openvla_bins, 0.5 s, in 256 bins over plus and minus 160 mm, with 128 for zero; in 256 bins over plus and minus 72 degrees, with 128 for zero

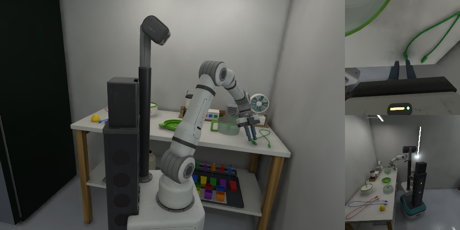R 435 128 1078, 20 97 -13, 98 -18 11, 18. Base. Camera 452, 6 -95 -30

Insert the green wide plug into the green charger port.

129 132 129 127 127 129 41 128 128 128
